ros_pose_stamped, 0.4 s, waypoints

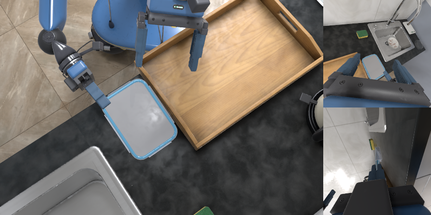R 718 46 59, 61 76 -21, -13 -16 -98, 4. L 692 215 343, 71 -3 -71, 18 -96 21, 94. Camera 951 262 919, -28 -7 -96, -18 98 -2
right_pose: {position: {x: 0.7180, y: 0.0465, z: 0.0592}, orientation: {x: -0.734, y: 0.260, z: -0.208, w: 0.592}}
right_gripper: {position: 0.0039}
left_pose: {position: {x: 0.6922, y: 0.2154, z: 0.3430}, orientation: {x: 0.916, y: 0.124, z: 0.376, w: 0.066}}
left_gripper: {position: 0.0940}

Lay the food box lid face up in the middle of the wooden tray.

right_pose: {position: {x: 0.7174, y: 0.0460, z: 0.0621}, orientation: {x: -0.734, y: 0.260, z: -0.209, w: 0.592}}
right_gripper: {position: 0.0000}
left_pose: {position: {x: 0.6921, y: 0.2152, z: 0.3430}, orientation: {x: 0.916, y: 0.124, z: 0.376, w: 0.066}}
